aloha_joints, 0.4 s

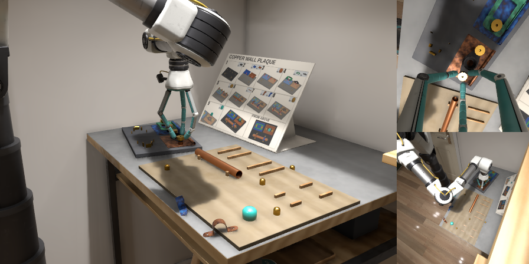R joints 52 35 -77 106 57 -89 94, 512 -108 51, 1 0 -100, 90 -44 1, 30, tips 0 -21 199, 19 10 200, -18 11 199. Torso joints 478. Base. Camera -274 -927 406, 69 66 -29, 69 -73 -1
[0.910, 0.612, -1.348, 1.851, 1.000, -1.550, 1.641, 0.17, 0.000, -0.021, 0.199, 0.019, 0.010, 0.200, -0.018, 0.011, 0.199, 0.478, 0.000, 0.000, 0.000]

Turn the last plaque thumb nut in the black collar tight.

[1.036, 0.637, -1.507, 1.856, 1.079, -1.451, 0.599, 0.17, 0.000, -0.021, 0.199, 0.019, 0.010, 0.199, -0.018, 0.011, 0.199, 0.479, 0.000, 0.000, 0.000]
